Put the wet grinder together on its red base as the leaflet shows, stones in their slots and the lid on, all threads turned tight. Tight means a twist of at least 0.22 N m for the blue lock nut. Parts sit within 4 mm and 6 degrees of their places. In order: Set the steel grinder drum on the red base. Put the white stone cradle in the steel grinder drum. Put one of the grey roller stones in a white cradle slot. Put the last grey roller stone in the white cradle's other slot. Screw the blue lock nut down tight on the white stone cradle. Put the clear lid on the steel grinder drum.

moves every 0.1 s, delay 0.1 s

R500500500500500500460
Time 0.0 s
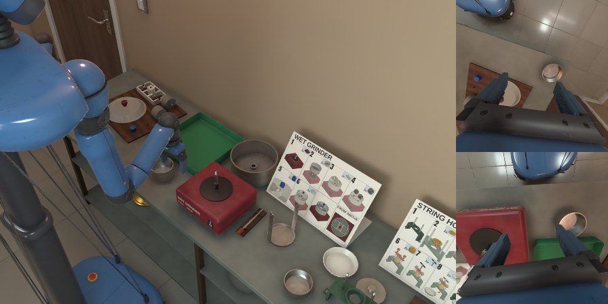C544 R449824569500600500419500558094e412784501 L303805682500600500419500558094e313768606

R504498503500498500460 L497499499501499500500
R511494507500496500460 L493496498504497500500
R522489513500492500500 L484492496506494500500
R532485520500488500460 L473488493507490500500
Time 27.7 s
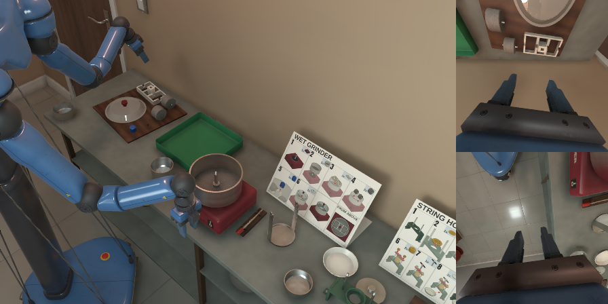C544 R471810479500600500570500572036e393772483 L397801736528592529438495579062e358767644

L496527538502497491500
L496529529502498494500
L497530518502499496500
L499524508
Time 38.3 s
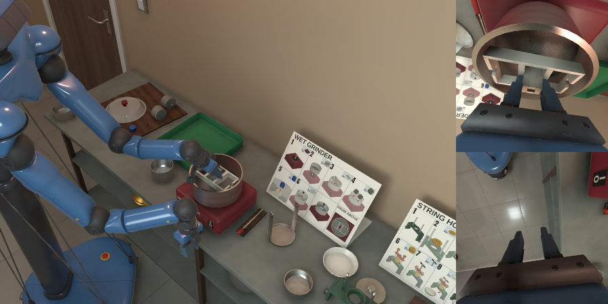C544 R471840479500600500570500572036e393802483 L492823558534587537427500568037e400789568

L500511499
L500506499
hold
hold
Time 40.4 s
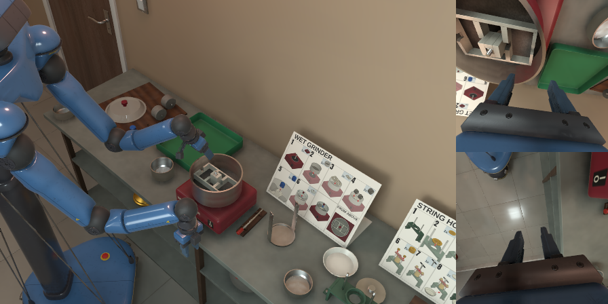C544 R471840479500600500570500572036e393802483 L479815582531590531428500570068e393798580

L475507545498501502500
L475507545498501502500
L475507546498501503500
L475507546498501503500
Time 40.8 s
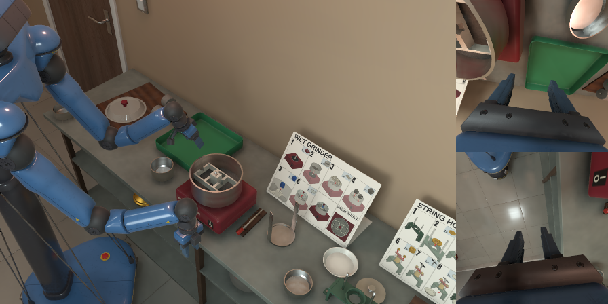C544 R471840479500600500570500572036e393802483 L468818602528592527430501571068e383804590

L475507545498501503500
L475507544498501503500
L475507544498501502500
L475507545498500502500
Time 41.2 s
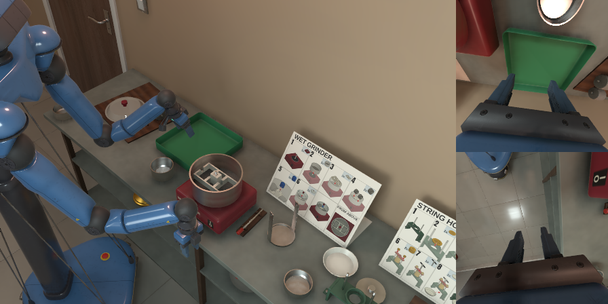C544 R471840479500600500570500572036e393802483 L455822625525594523431501573068e373808599

L475507545499500503500
L475507545499501503500
L475507545498501503500
L475506545498501503500
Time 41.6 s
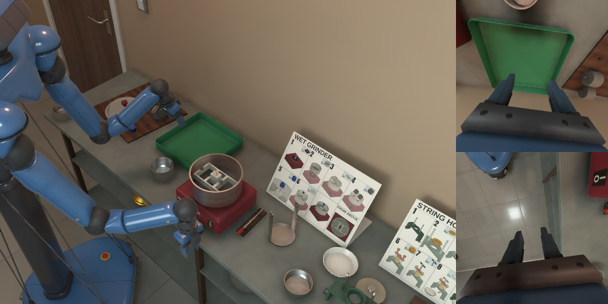C544 R471840479500600500570500572036e393802483 L444825645521596520432500573068e369809605

L475506545498501502500
L475507545498501502500
L475507544498501503500
L476506544498501503500
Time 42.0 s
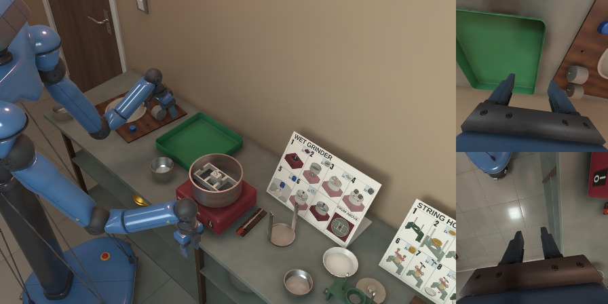C544 R471840479500600500570500572036e393802483 L434828663519597516433501575068e367809610

L476506545499501503500
L475507545499501503500
L475506545498501503500
L475507544
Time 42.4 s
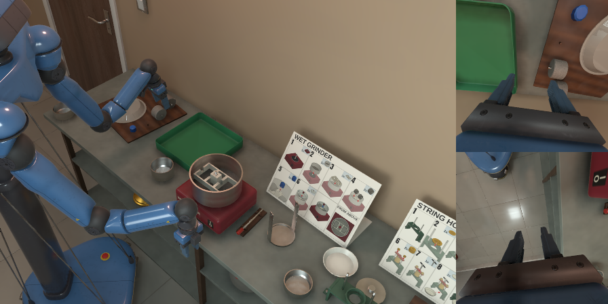C544 R471840479500600500570500572036e393802483 L423831683515598512435500576068e366807619

L478514540499500502500
L481521533499500502500
L488525521
L495526509500500501500
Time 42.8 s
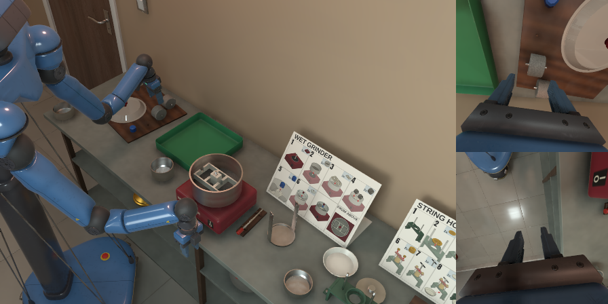C544 R471840479500600500570500572036e393802483 L414840700512599510435501576068e365803629

L499521502
L500513500
L500506499
hold
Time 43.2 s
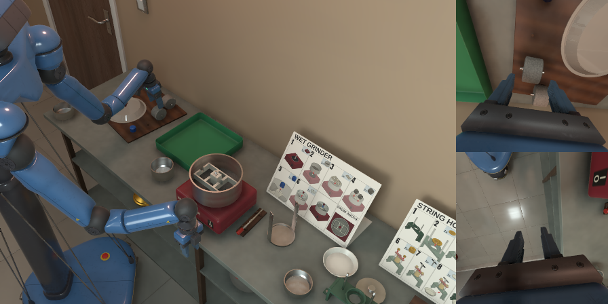C544 R471840479500600500570500572036e393802483 L413846701512599510435500576068e365804629

hold
hold
L500505500
L500511500500501500500
L500516500
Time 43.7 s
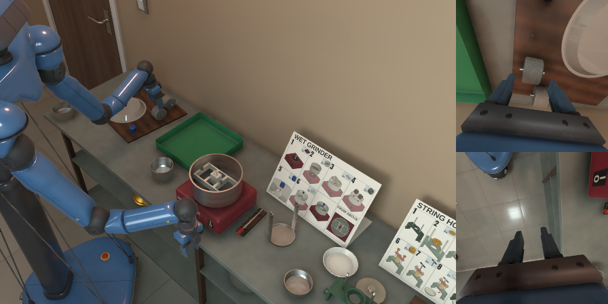C544 R471840479500600500570500572036e393802483 L413848701512599510435500576068e364804628

L500518500
L500515500
L500510500500500500460
L500505500501500500460
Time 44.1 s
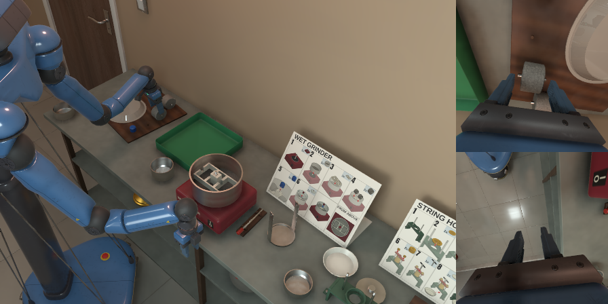C544 R471840479500600500570500572036e393802483 L413855701512599510436500577068e364804628

L500502500501500500460
hold
hold
L500499500499500500460
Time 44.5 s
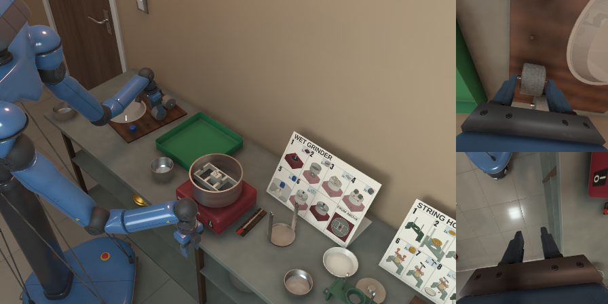C544 R471840479500600500570500572036e393802483 L413856701512599510436499577053e364804627

L500499500499500500490
L500499500500500500490
L500500500500500500490
hold
hold
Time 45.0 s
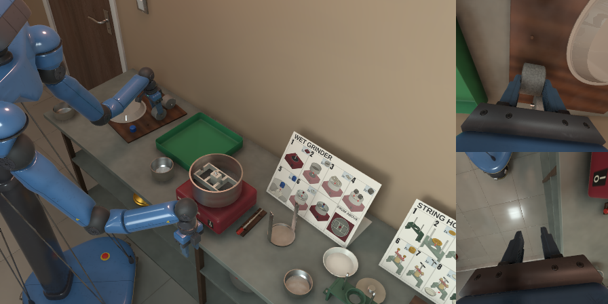C544 R471840479500600500570500572036e393802483 L413856701511599510436500577045e364804628

hold
hold
L500491500
L500480499
L502466498501500499500
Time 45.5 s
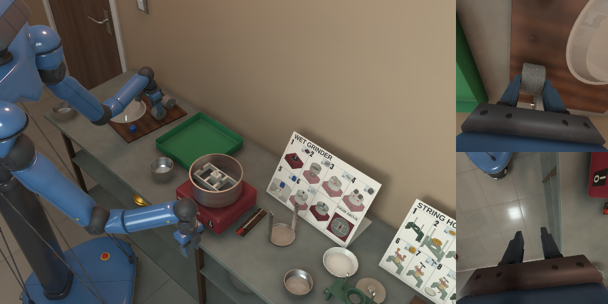C544 R471840479500600500570500572036e393802483 L413853701511599509436500577045e364804628

L504455493
L509451485502499498500
L514454477503499498500
L518462469503500497500
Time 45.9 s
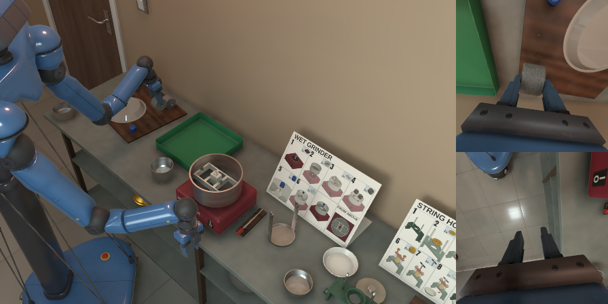C544 R471840479500600500570500572036e393802483 L417833695513598512435499576045e366804626

L522470463503499496500
L524479458503499496500
L525485456503499496500
L526488455502499496500
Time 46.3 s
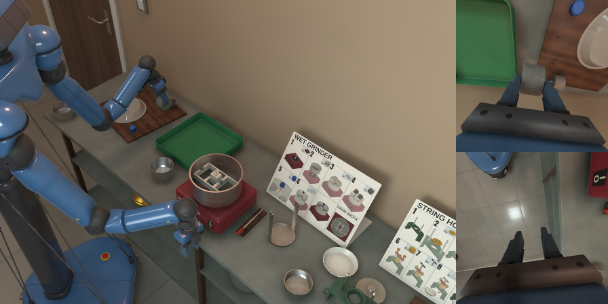C544 R471840479500600500570500572036e393802483 L428824677519597518434499575045e367807618

L527489455502499496500
L526490455502500495500
L526490455501500495500
L526490455500499495500
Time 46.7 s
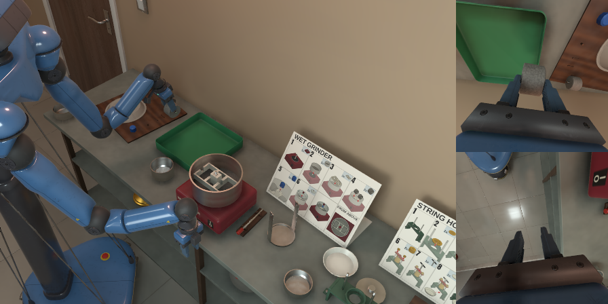C544 R471840479500600500570500572036e393802483 L440820657525595520433501575045e369808610

L526489455501499495500
L526489454500500496500
L526489454499500497500
L525489455499500496500
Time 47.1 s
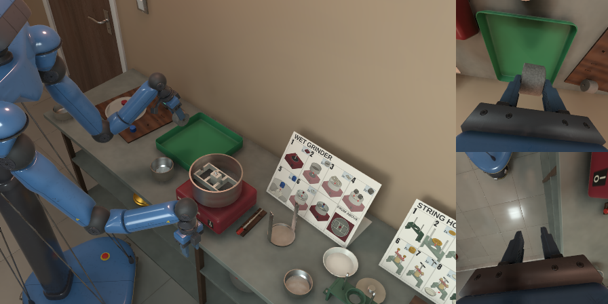C544 R471840479500600500570500572036e393802483 L450816639529593521433505574045e371808605

L525490455499500496500
L526489455499499496500
L525489455499499497500
L525490455499500498500
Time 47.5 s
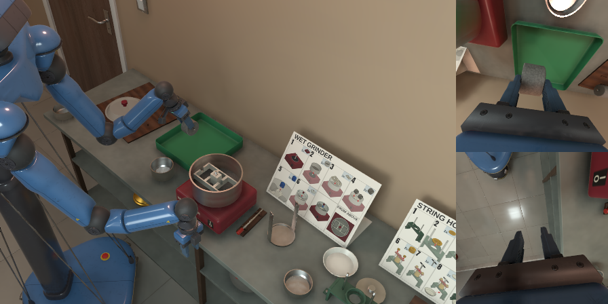C544 R471840479500600500570500572036e393802483 L463812616534592520432509573045e380806597

L525489455499500498500
L525489454
L524489455499499499500
L524489455498499500500
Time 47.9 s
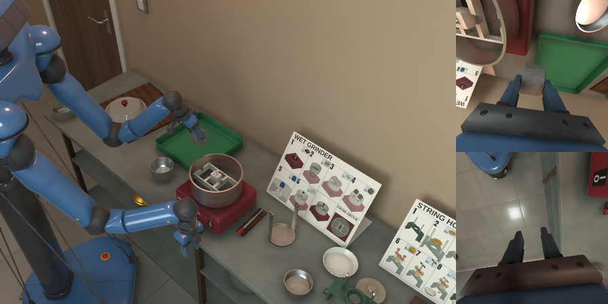C544 R471840479500600500570500572036e393802483 L475808596535592519432511572045e389801590

L524489455499499501500
L524489455500499502500
L524489455500499503500
L523489455500499504500
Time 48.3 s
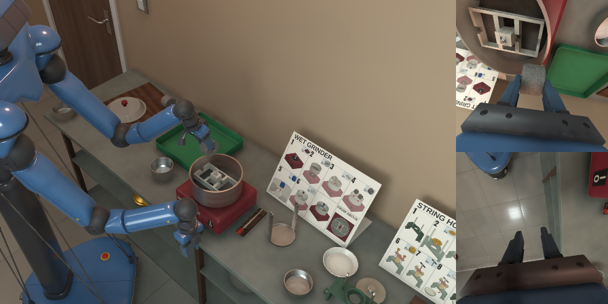C544 R471840479500600500570500572036e393802483 L486804576531593519430509571045e401791580

L522490455501499504500
L523492456501499504500
L523496457501499504500
L519509464501499503500
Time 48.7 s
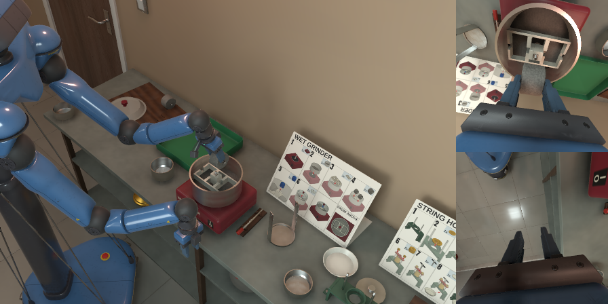C544 R471840479500600500570500572036e393802483 L496802556523595521428502569045e412775568

L514521472501499502500
L508526484
L503524494
L501518499500500500500
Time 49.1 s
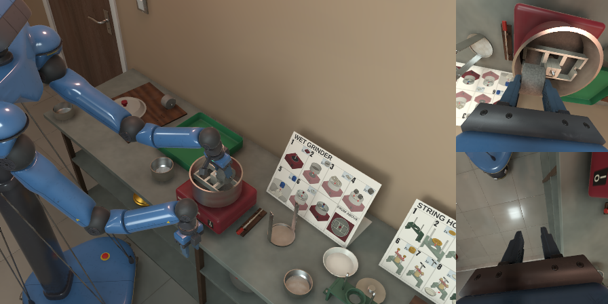C544 R471841479500600500570500572036e393802483 L501811548521595522427500569045e415769564

L500511501
hold
L499500500
hold
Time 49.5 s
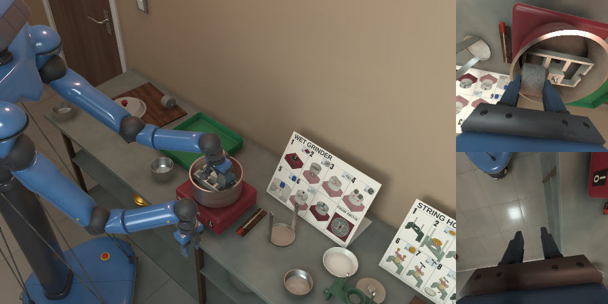C544 R471840479500600500570500572036e393802483 L501816548521595522427500569045e415769564

hold
hold
hold
L498497500
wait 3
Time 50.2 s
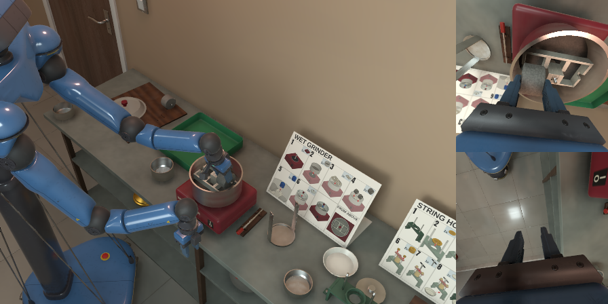C544 R471840479500600500570500572036e393802483 L501816548520595522427500569045e415770564

L499504501
L499511501
L499516501
L500517500
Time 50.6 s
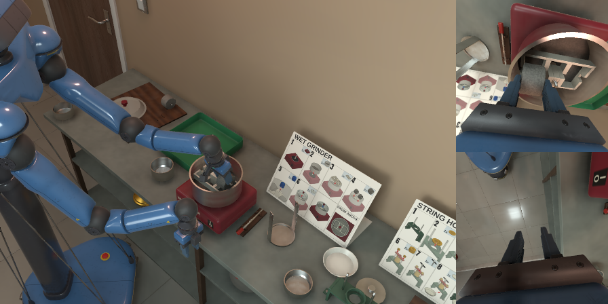C544 R471840479500600500570500572036e393802483 L501820548521595522427500569045e415770564

L499517500
L499514500
L499510500
L499506500
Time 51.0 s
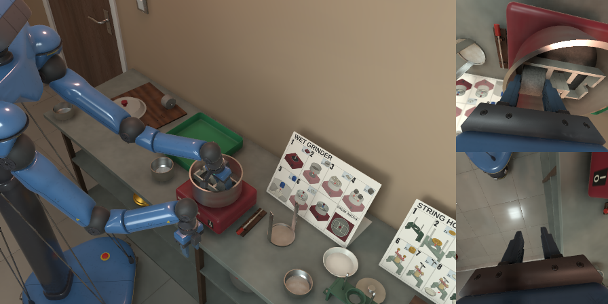C544 R471840479500600500570500572036e393802483 L501828548520595522427500569045e414771564

L499502500
hold
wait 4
L499499499
hold
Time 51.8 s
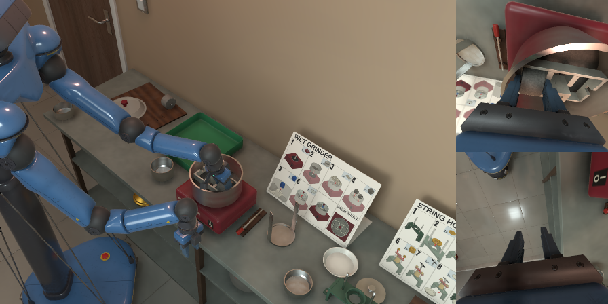C544 R471840479500600500570500572036e393802483 L501829548521595523427500569045e414771564

hold
L500499500
L500500500500499500510
L500500500500499500504
hold
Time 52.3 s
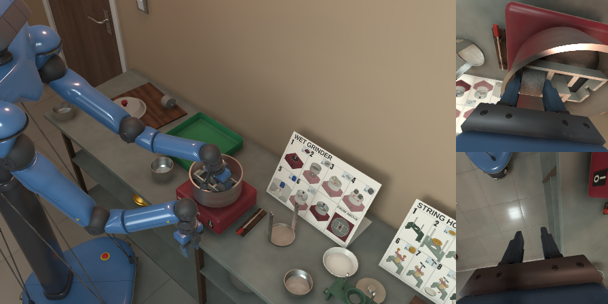C544 R471840479500600500570500572036e393802483 L501829548521595523427500568045e414770564

hold
hold
hold
L499498500
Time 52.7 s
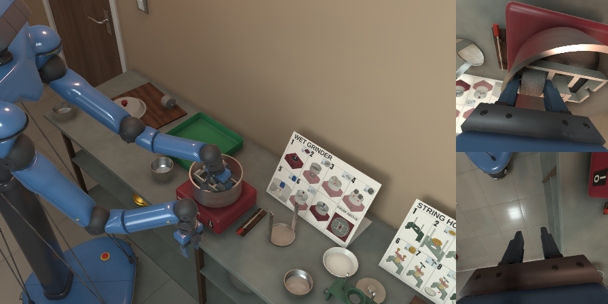C544 R471840479500600500570500572036e393802483 L501829548520595523427500568049e414770564

L499491500
L499481501
L498470505
L495464511500501500519
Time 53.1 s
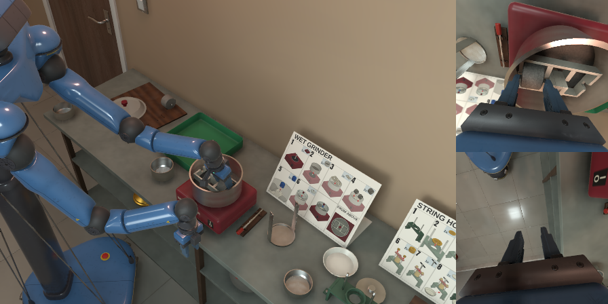C544 R471840479500600500570500572036e393802483 L500821549521595523427500568049e414771565

L489472524
L483485538
L479497547500500501500
L478504550500501501500
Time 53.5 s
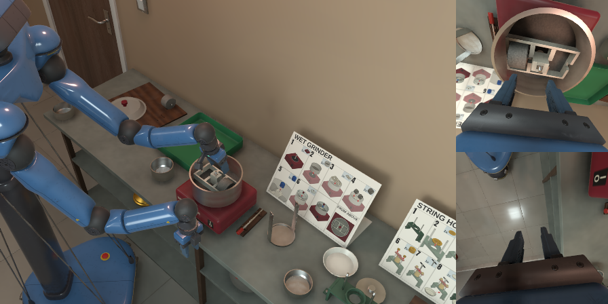C544 R471840479500600500570500572036e393802483 L494813563521595522428500569068e409782573

L478507550500501501500
L478507550500501501500
L478506549
L478506549500501501500
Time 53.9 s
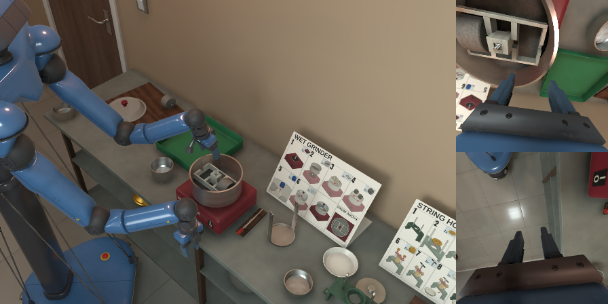C544 R471840479500600500570500572036e393802483 L484816585521596521429500570068e400793584

L478506550
L478507549
L478506549500501501500
L479506549
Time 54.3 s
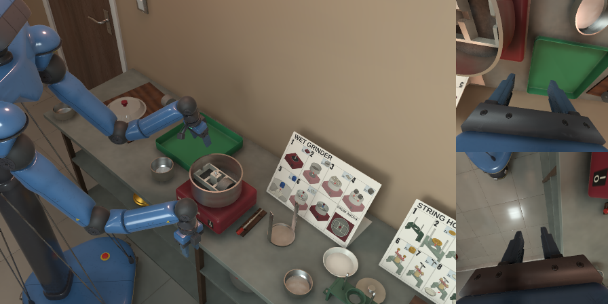C544 R471840479500600500570500572036e393802483 L475819605520596520430500571068e393798592

L479506549
L478506549500501500500
L478506549
L478506549500501501500
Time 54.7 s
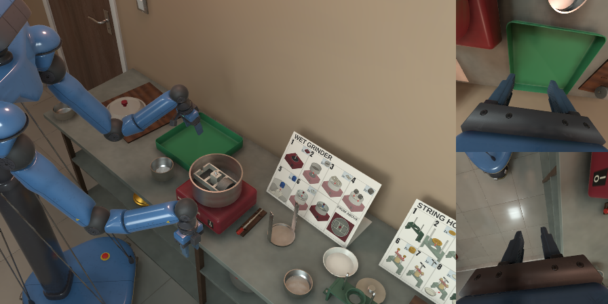C544 R471840479500600500570500572036e393802483 L465822630520596519431500572068e384803603

L478505549
L478505549500500501500
L479506548499501501500
L479506549
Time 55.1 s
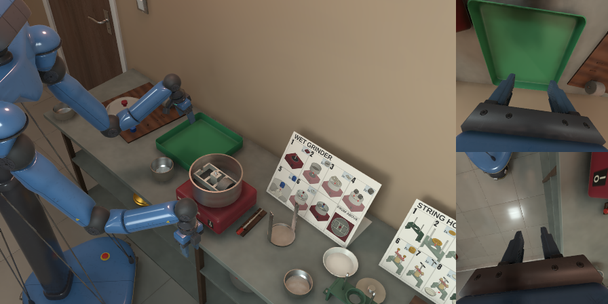C544 R471840479500600500570500572036e393802483 L456824649519596518432500573068e380804609

L478505549
L478505549500501500500
L479505548
L478505548500501501500
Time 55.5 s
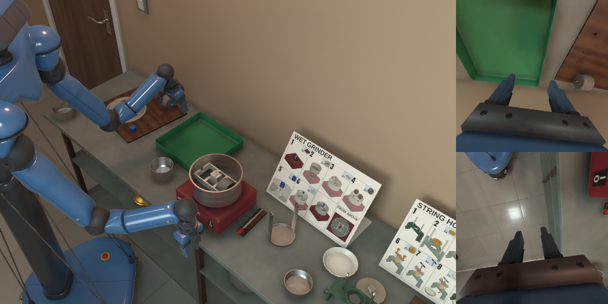C544 R471840479500600500570500572036e393802483 L445827673520597517433501575068e376803619

L478506549
L479506549
L478506549500501500500
L478505549
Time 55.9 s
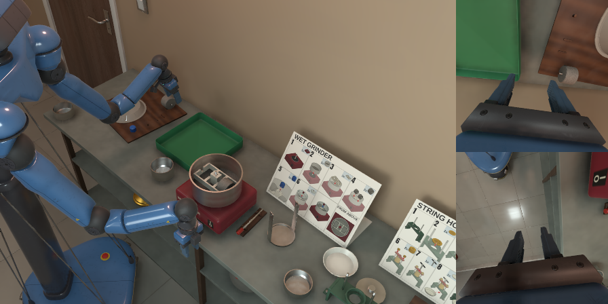C544 R471840479500600500570500572036e393802483 L436830695519597516434501575068e375800630

L478505549500501501500
L479506548
L480511544
L483518538500501500500
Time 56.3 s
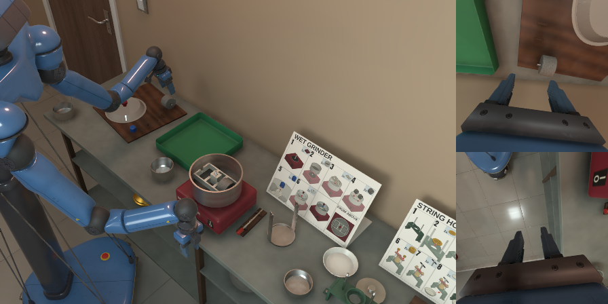C544 R471840479500600500570500572036e393802483 L427833714518597515435500576068e374795639

L489524525
L495527512
L498522503
L500514500
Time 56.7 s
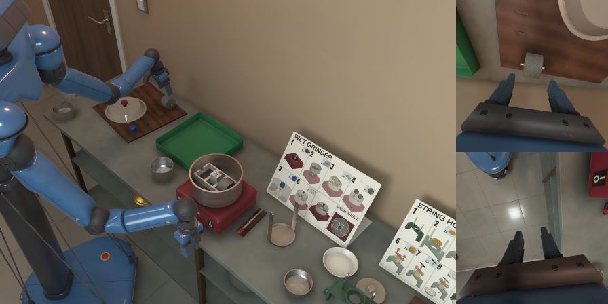C544 R471840479500600500570500572036e393802483 L423844724518597514436501577068e373790646

L500507499
L500502499
hold
hold
hold
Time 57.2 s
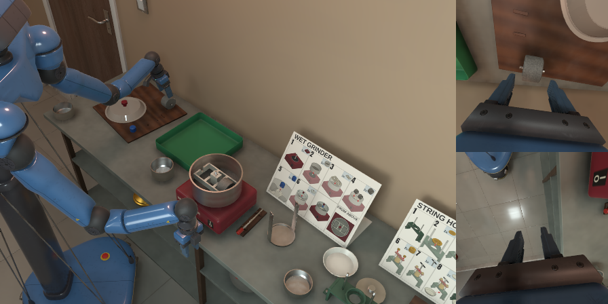C544 R471840479500600500570500572036e393802483 L423846724518597515436500577068e373791646

L500505500
L501511500
L501515500
L500518499
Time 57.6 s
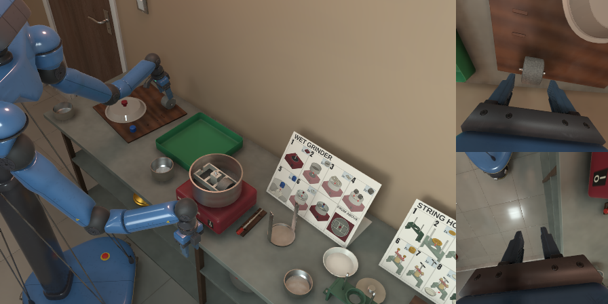C544 R471840479500600500570500572036e393802483 L423851724518597515436500577068e373790646

L500515499
L500510500500500500460
L500505500501500500460
L499502500500500500460
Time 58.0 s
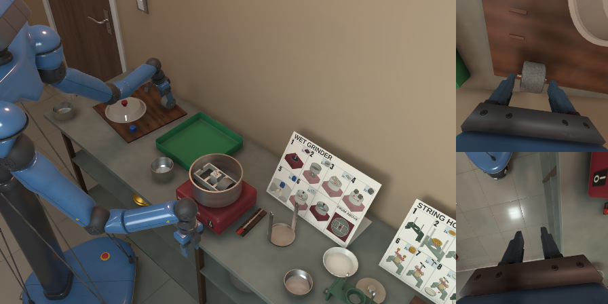C544 R471840479500600500570500572036e393802483 L423856724518597515436500577065e373790646

L500500500500500500460
L500499500500500500460
L500499500500500500490
L500499500500500500490
L500499500500500500490
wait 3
